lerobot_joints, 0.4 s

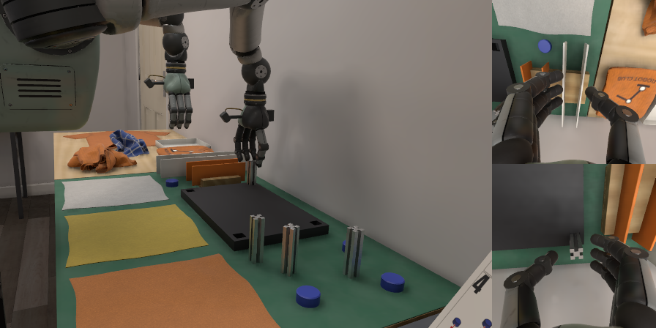R joints 107 -14 -119 67 -64 26 83, 550 124 101, 2 3 -100, -1 100 3, 49, tips 0 -34 145, 23 33 146, 0 33 147, -23 33 146. L joints 137 68 -130 129 -83 15 56, 400 351 174, 1 -1 -100, 0 100 -1, 33, tips 0 26 145, 23 -24 147, 0 -24 147, -23 -24 147. Torso joints 655. Base. Camera 66 -795 330, 44 87 -23, 90 -44 4
{"right_j1.pos": 107.0, "right_j2.pos": -13.9, "right_j3.pos": -118.6, "right_j4.pos": 66.9, "right_j5.pos": -63.6, "right_j6.pos": 26.5, "right_j7.pos": 83.0, "right_grip.pos": 39, "right_thumb_x.pos": 0.0, "right_thumb_y.pos": -33.6, "right_thumb_z.pos": 144.8, "right_index_x.pos": 23.0, "right_index_y.pos": 32.6, "right_index_z.pos": 146.4, "right_middle_x.pos": 0.0, "right_middle_y.pos": 32.7, "right_middle_z.pos": 146.5, "right_ring_x.pos": -23.0, "right_ring_y.pos": 32.6, "right_ring_z.pos": 146.4, "left_j1.pos": 136.9, "left_j2.pos": 68.0, "left_j3.pos": -130.2, "left_j4.pos": 129.0, "left_j5.pos": -82.6, "left_j6.pos": 14.9, "left_j7.pos": 56.2, "left_grip.pos": 26, "left_thumb_x.pos": 0.0, "left_thumb_y.pos": 26.3, "left_thumb_z.pos": 145.0, "left_index_x.pos": 23.0, "left_index_y.pos": -24.4, "left_index_z.pos": 146.6, "left_middle_x.pos": 0.0, "left_middle_y.pos": -24.4, "left_middle_z.pos": 146.6, "left_ring_x.pos": -23.0, "left_ring_y.pos": -24.4, "left_ring_z.pos": 146.7, "t1.pos": 655.1, "forward.pos": 0.0, "left.pos": 0.0, "turn_left.pos": 0.0}

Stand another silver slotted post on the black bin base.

{"right_j1.pos": 111.3, "right_j2.pos": -3.8, "right_j3.pos": -113.5, "right_j4.pos": 81.7, "right_j5.pos": -66.6, "right_j6.pos": 23.4, "right_j7.pos": 86.6, "right_grip.pos": 39, "right_thumb_x.pos": 0.0, "right_thumb_y.pos": -34.2, "right_thumb_z.pos": 145.0, "right_index_x.pos": 23.0, "right_index_y.pos": 33.1, "right_index_z.pos": 146.4, "right_middle_x.pos": 0.0, "right_middle_y.pos": 32.3, "right_middle_z.pos": 146.4, "right_ring_x.pos": -23.0, "right_ring_y.pos": 33.1, "right_ring_z.pos": 146.4, "left_j1.pos": 136.9, "left_j2.pos": 67.9, "left_j3.pos": -130.1, "left_j4.pos": 128.9, "left_j5.pos": -82.6, "left_j6.pos": 14.9, "left_j7.pos": 56.2, "left_grip.pos": 26, "left_thumb_x.pos": 0.0, "left_thumb_y.pos": 26.4, "left_thumb_z.pos": 144.6, "left_index_x.pos": 23.0, "left_index_y.pos": -24.1, "left_index_z.pos": 146.6, "left_middle_x.pos": 0.0, "left_middle_y.pos": -24.1, "left_middle_z.pos": 146.6, "left_ring_x.pos": -23.0, "left_ring_y.pos": -24.1, "left_ring_z.pos": 146.6, "t1.pos": 654.9, "forward.pos": -0.1, "left.pos": 0.0, "turn_left.pos": 0.0}
